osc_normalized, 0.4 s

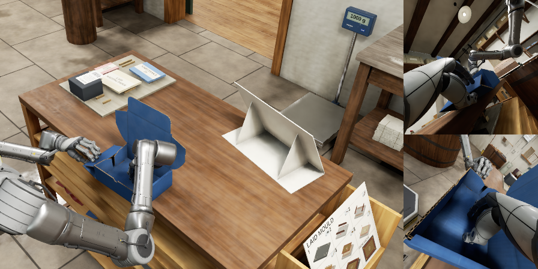R 580 -47 18, 1 -1 -100, -7 100 -1, 43, tips 14 21 134, 25 80 135, 6 81 135, -12 81 131. L 510 164 31, 24 -86 -46, -12 44 -89, 28, tips 16 -34 132, 24 -75 134, 7 -80 135, -11 -85 131. Base. Camera -128 -976 1189, 58 52 -63, 69 -72 5

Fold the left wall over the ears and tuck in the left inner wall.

[0.000, 0.000, 0.000, 0.000, 0.000, 0.000, 0.21, 0.000, 0.000, 0.000, 0.000, 0.000, 0.000, 0.006, -0.001, -0.002, 0.000, 0.000, 0.000, 0.005, -0.024, 0.013, 0.130, 0.045, -0.003, 0.12, 0.002, 0.009, -0.001, -0.001, -0.008, -0.001, 0.000, 0.022, -0.001, 0.000, 0.033, 0.000, 0.000, 0.000, 0.000]
